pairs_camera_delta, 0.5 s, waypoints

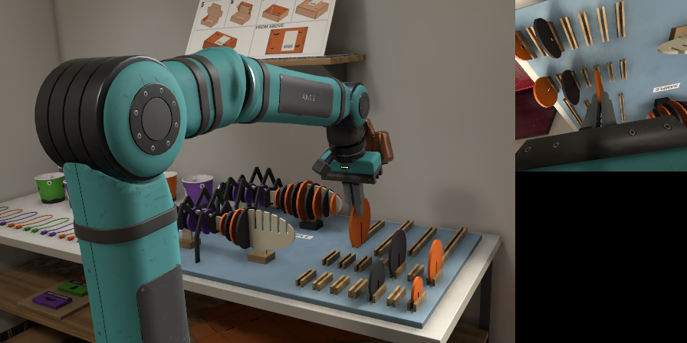R 199 75 1101, 19 88 43, -84 -7 53, 4. Camera 475, -6 -97 -22

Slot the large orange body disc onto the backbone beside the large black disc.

position x=-184 y=-82 z=+44 rotation rx=-0.1 ry=+0.0 rz=+0.1 grip=-4
